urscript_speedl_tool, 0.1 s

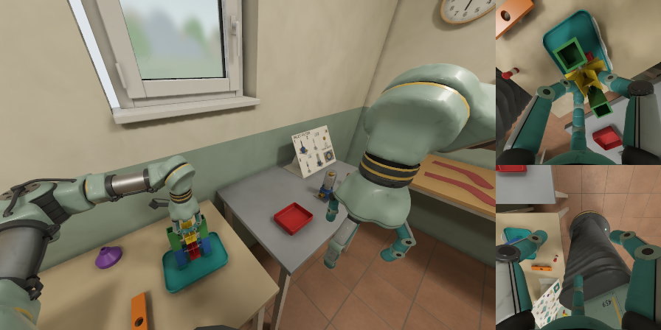R 188 278 197, 0 100 2, 11 2 -99, 104, tips 0 -60 147, 52 30 146, -52 30 147. L -206 476 385, -6 100 4, -52 -7 85, 23, tips 0 43 147, 8 -3 146, -7 -3 146. Base. Head 12 30. Camera 687, 0 50 87, 100 0 0

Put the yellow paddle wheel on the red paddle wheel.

speedl(in_tool([0.000, 0.000, 0.000, 0.00, 0.00, 0.00]), a=5) # right
rq_move(69) # right
set_thumb([0.000, 0.000, 0.000]) # right
set_index([0.000, 0.000, 0.000]) # right
set_middle([0.000, 0.000, 0.000]) # right
speedl(in_tool([0.000, 0.000, 0.000, 0.00, 0.00, 0.00]), a=5) # left
rq_move(191) # left
set_thumb([0.000, 0.030, -0.001]) # left
set_index([0.000, 0.000, 0.000]) # left
set_middle([0.000, 0.000, 0.000]) # left
set_base([0.000, 0.000, 0.00])
set_head([0.00, 0.00])
